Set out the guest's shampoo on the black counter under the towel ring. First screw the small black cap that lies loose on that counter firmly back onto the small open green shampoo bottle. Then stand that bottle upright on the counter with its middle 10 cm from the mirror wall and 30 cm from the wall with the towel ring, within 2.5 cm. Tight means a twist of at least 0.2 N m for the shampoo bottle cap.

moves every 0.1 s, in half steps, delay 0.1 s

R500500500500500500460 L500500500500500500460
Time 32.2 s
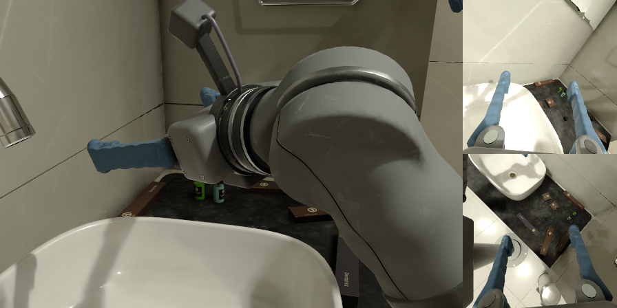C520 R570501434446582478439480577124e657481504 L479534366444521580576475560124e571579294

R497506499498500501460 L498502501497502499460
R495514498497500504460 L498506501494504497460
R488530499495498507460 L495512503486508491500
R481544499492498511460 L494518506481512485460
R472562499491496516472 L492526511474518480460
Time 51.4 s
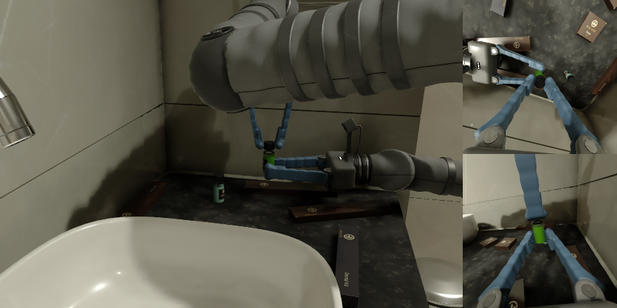C520 R518584465400500506506498600022e666585450 L519572465501600500400501509021e499521385

L498502501501650502500
L498502501501654502500
L498502501501654502500
L498502501501654502500e496464500
L498502501501654502500e496466500
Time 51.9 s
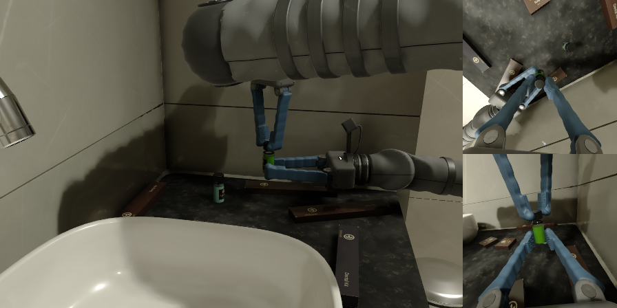C520 R518584465400500505505498600022e666585450 L519572465501600500454500589021e497513384

L498502501501656502500e496468500
L498502501501656502500
L498502501500656500500
L498502501500656500500
L498502501500656500500
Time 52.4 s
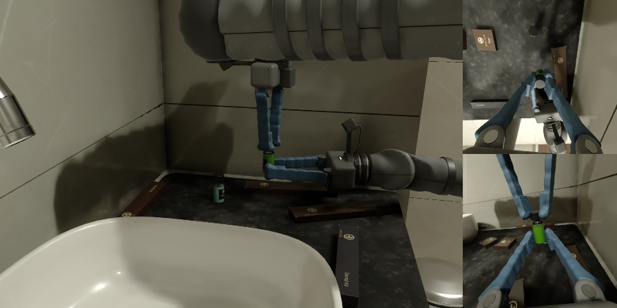C520 R518584465400500506506498600022e666585450 L519573465500600499553500585021e497507385

L498502501503656501500
L498502501503656501500
L498502501502654499500
L498502501500654500500
L499502503500654500500
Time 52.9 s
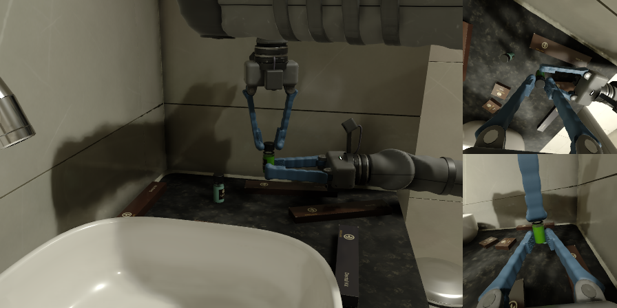C520 R518584465400500506506498600022e666585450 L519573465500600500600500498021e496500385

L501502502501656502500
L501502502501656502500
L500502500501656502500
L500502500500656500500e504482503
L500502500500656500500
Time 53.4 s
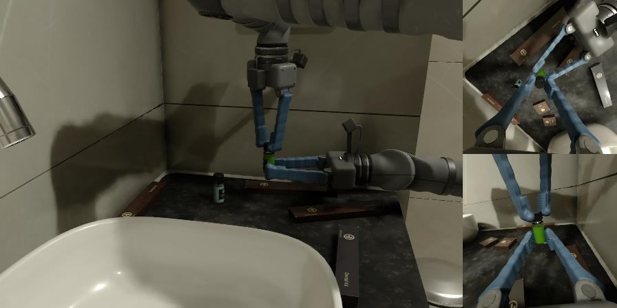C520 R518584465400500506506498600022e666585450 L519573465500600500549500413021e497494385

L500502500500656500500
L500502500501656502500
L500502500501654502500
L500502500501648502500
L500504500498636501500
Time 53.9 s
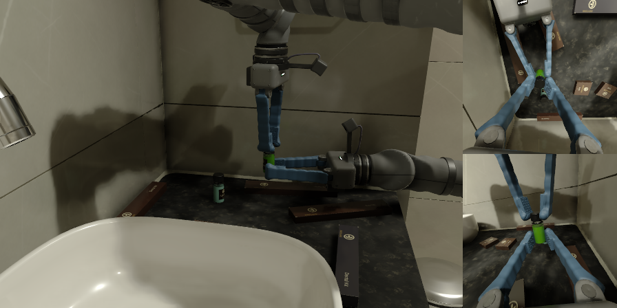C520 R518584465400500505505498600022e666585450 L519573465500600501449501414021e498490386

L498502501498616501500
L498502501498594501500
L498502501501570502500
L500502500501552502500
L500502500501532502500
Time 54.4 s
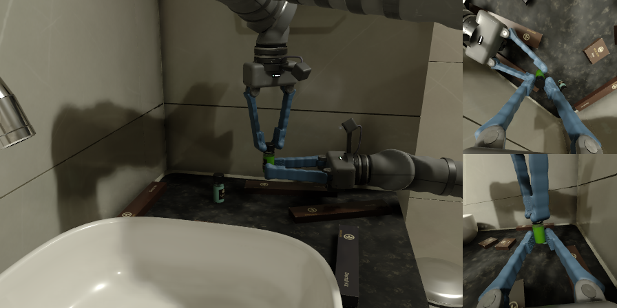C520 R518584465400500506506498600022e666586449 L519573465501600500406501466021e499488386

hold
hold
hold
hold
R501498497502498499530
hold
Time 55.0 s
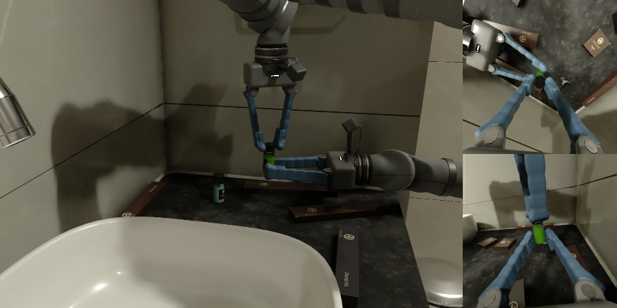C520 R518584465400500506506498600022e666586449 L519573465500600500403500475021e499487386

hold
R501498497500498500500
L500500500
hold
R503500501 L497500499
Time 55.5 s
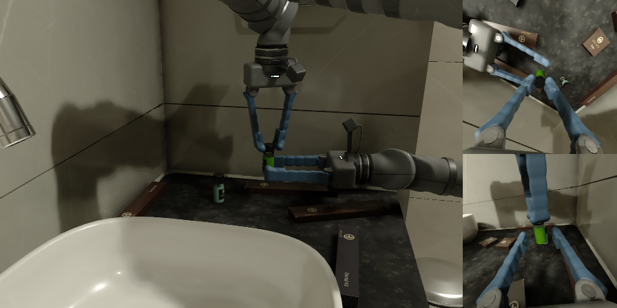C520 R518583465400500506506498600052e666586449 L519573465500600500403500476021e499487387

R514498501 L488498502503494501500
R531496499 L473494501505488502500
R554492496 L450488499512476505500
R570488495 L432484495517466507500
R572488496 L421486479523460508500
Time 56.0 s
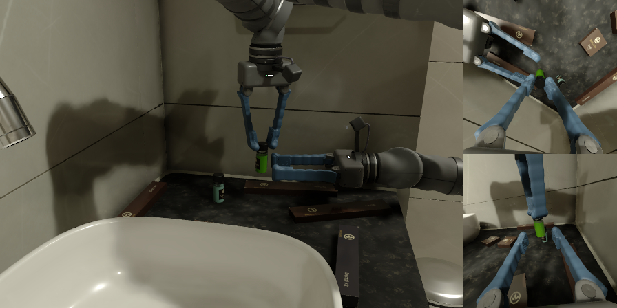C520 R523583464400500506506498600052e670586449 L514572465498600504405500469021e498487385

R562488497 L417488463526458511500
R541492496 L416494445527458513500
R521496498 L415496434527458513500
L407506427518456509500
L396514424509454500500
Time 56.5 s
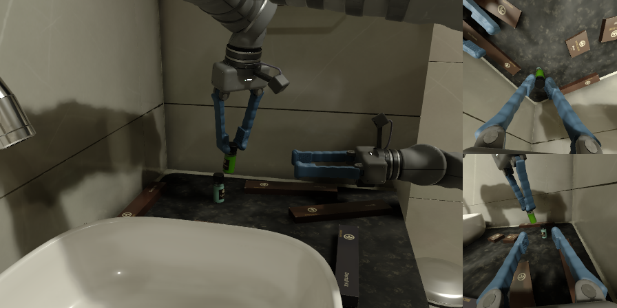C520 R533581464400500506506498600052e680586448 L498571456487597519417500443021e490487367

L390526425495454491500
L388538426484456483500
L390548429477460478500
L397558434475462475500
L416570449477470478500
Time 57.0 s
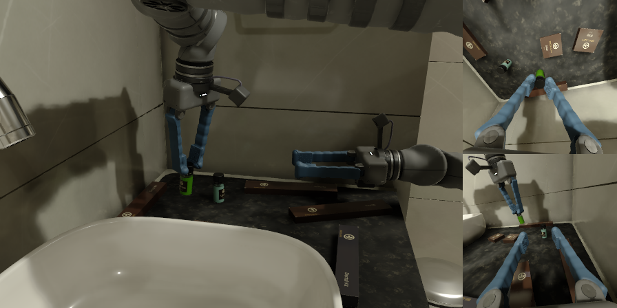C520 R533581464400500506506498600052e681586448 L477577442491599510438502422021e487491354

L440580464483478484500
L466574479488488490500
L485558488
L493534495
hold
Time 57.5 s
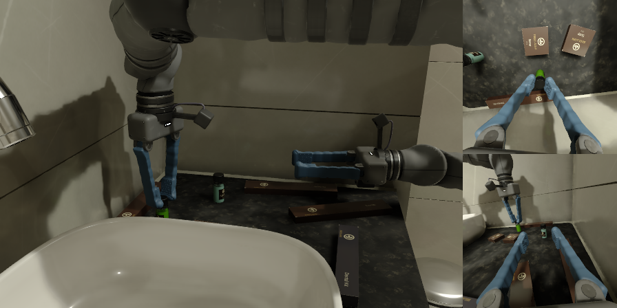C520 R533581464400500506506498600052e681586447 L468591436500600500448500415021e487499359

hold
hold
L500502500502500499525
hold
hold
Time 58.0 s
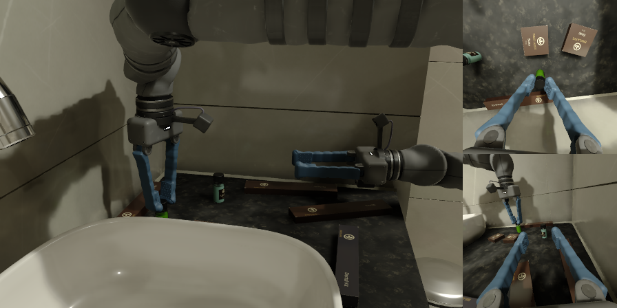C520 R533581464400500506506498600052e681586448 L467591436500600500448500415021e487499359

hold
hold
hold
L500496500
L500484500
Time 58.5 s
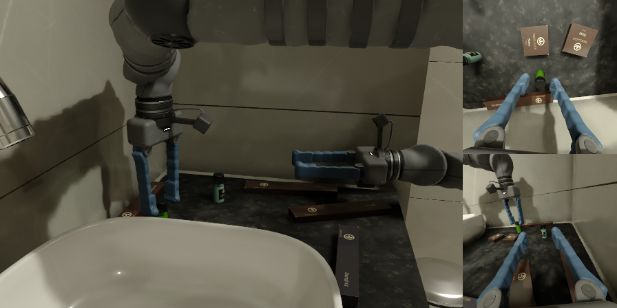C520 R533581464400500506506498600052e681586448 L467591436500600500448500415046e487499359

L502466499501500502500
L511442492504500507500
L522422482509500513500
L535412468517500520500
L546412458523500526500
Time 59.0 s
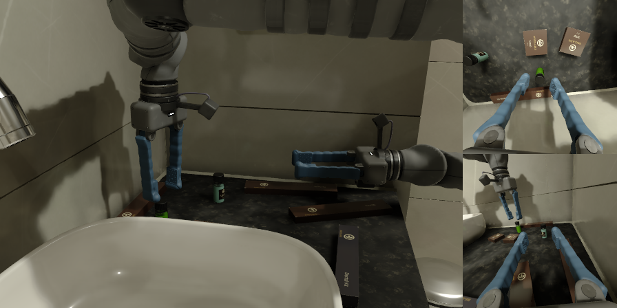C520 R533581464400500506506498600052e681586448 L470580433494600504448501415046e486493351

L552418452527500529500
L554424453527500529500
L547438461524500524500
L537454471517500518500
L523472483510500510500
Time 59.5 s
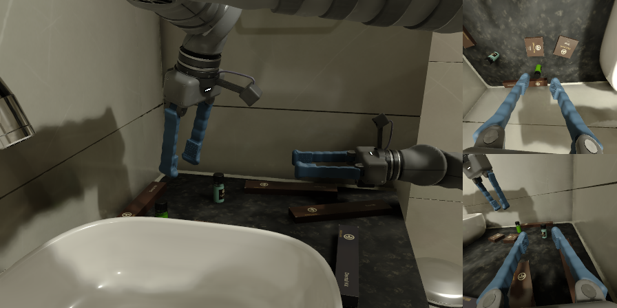C520 R533581464400500506506498600052e681586448 L479567426477595520448505415046e486489333

hold
hold
hold
hold
hold
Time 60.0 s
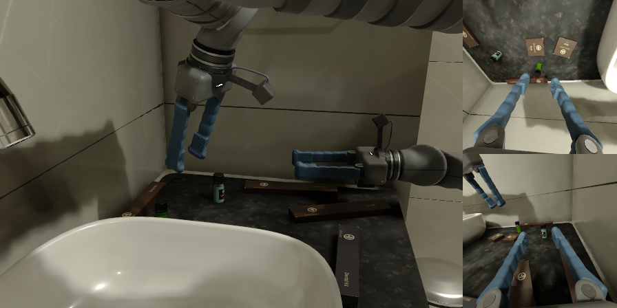C520 R533581464400500506506498600052e681586448 L481565424474594523447506415046e487489328

hold
hold
hold
hold
hold
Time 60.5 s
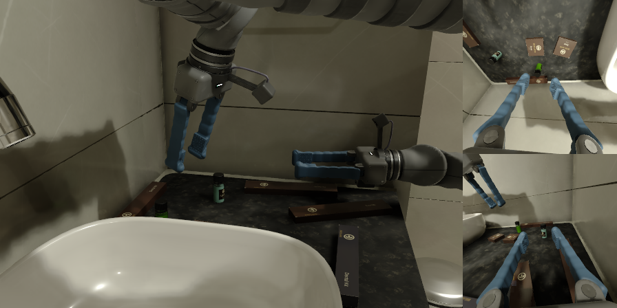C520 R533581464400500506506498600052e681586448 L481565424474594522447506415046e487489328

done
